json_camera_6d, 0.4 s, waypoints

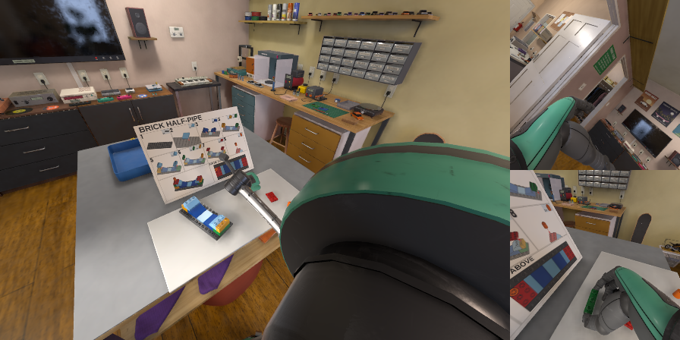R -54 67 765, -37 42 83, 76 -37 53, 27, tips 15 17 125, 15 75 125, 6 43 72, -10 40 64, -21 39 58. L -488 254 -147, -31 -58 75, 92 2 40, 96, tips 15 12 123, 21 -106 124, 4 -106 125, -13 -107 122, -28 -104 102. Base. Head -51 36. Camera 554, 4 -79 -62
{"right": {"position": [-0.054, 0.067, 0.765], "rotation": [-0.532, -0.827, 0.179, 0.760, -0.375, 0.531], "gripper": 0.027, "thumb": [0.015, 0.017, 0.125], "index": [0.015, 0.075, 0.125], "middle": [0.006, 0.043, 0.072], "ring": [-0.010, 0.040, 0.064], "little": [-0.021, 0.039, 0.058]}, "left": {"position": [-0.488, 0.254, -0.147], "rotation": [0.244, -0.814, -0.528, 0.918, 0.017, 0.397], "gripper": 0.096, "thumb": [0.015, 0.012, 0.123], "index": [0.021, -0.106, 0.124], "middle": [0.004, -0.106, 0.125], "ring": [-0.013, -0.107, 0.122], "little": [-0.028, -0.104, 0.102]}, "base": [0.000, 0.000, 0.000], "head": [-0.891, 0.635]}

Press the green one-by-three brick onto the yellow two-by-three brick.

{"right": {"position": [-0.055, 0.063, 0.760], "rotation": [-0.533, -0.827, 0.179, 0.760, -0.375, 0.531], "gripper": 0.011, "thumb": [0.016, 0.038, 0.120], "index": [0.017, 0.056, 0.121], "middle": [0.006, 0.043, 0.068], "ring": [-0.010, 0.040, 0.059], "little": [-0.020, 0.040, 0.055]}, "left": {"position": [-0.488, 0.255, -0.147], "rotation": [0.244, -0.814, -0.528, 0.918, 0.017, 0.397], "gripper": 0.096, "thumb": [0.015, 0.012, 0.123], "index": [0.021, -0.106, 0.124], "middle": [0.004, -0.106, 0.125], "ring": [-0.013, -0.107, 0.122], "little": [-0.028, -0.104, 0.102]}, "base": [0.000, 0.000, 0.000], "head": [-0.890, 0.635]}
